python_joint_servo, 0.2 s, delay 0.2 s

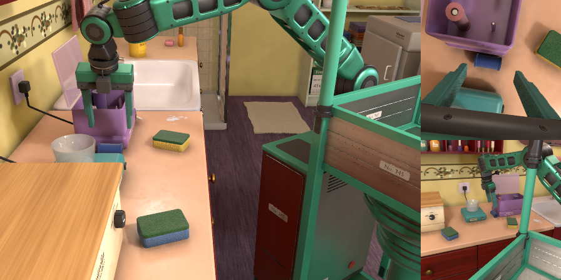R joints -88 46 -10 64 32 72 -99, 460 639 109, 26 -10 -96, -48 -88 -4, 86. Camera -490 962 530, 75 -50 -43, -55 -83 2
arm.servo_j([-1.542, 0.797, -0.168, 1.114, 0.553, 1.250, -1.736])
arm.gripper.move(0.086)

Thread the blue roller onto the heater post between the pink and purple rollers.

arm.servo_j([-1.466, 0.861, -0.085, 1.147, 0.522, 1.156, -1.666])
